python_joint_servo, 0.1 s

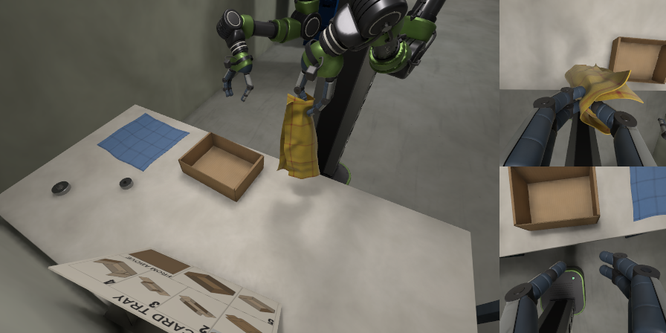R joints 27 -14 119 46 -104 67, 410 -277 203, 34 0 -94, 0 -100 0, 48, tips 0 -33 146, 12 33 147, -12 32 147. L joints -11 20 108 41 -109 120, 547 66 351, 8 0 -100, 0 -100 0, 0, tips 0 7 146, 12 -5 147, -12 -4 148. Torso joints 792. Base. Camera 1037 217 693, -54 -38 -76, -56 83 -2
right.servo_j([0.479, -0.248, 2.076, 0.796, -1.822, 1.174])
right.gripper.move(0.048)
right.move_thumb(0.000, -0.033, 0.146)
right.move_index(0.012, 0.033, 0.147)
right.move_middle(-0.012, 0.032, 0.147)
left.servo_j([-0.197, 0.352, 1.880, 0.710, -1.902, 2.094])
left.gripper.move(0.000)
left.move_thumb(0.000, 0.007, 0.146)
left.move_index(0.012, -0.005, 0.147)
left.move_middle(-0.012, -0.004, 0.148)
torso.move(0.792)
base.move(0.000, 0.000, 0.000)

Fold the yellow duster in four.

right.servo_j([0.473, -0.251, 2.081, 0.795, -1.819, 1.178])
right.gripper.move(0.049)
right.move_middle(-0.012, 0.031, 0.147)
left.servo_j([-0.193, 0.349, 1.883, 0.712, -1.905, 2.093])
left.move_thumb(0.000, -0.011, 0.137)
left.move_index(0.012, 0.009, 0.140)
left.move_middle(-0.012, 0.012, 0.140)
base.move(0.016, -0.049, -0.001)
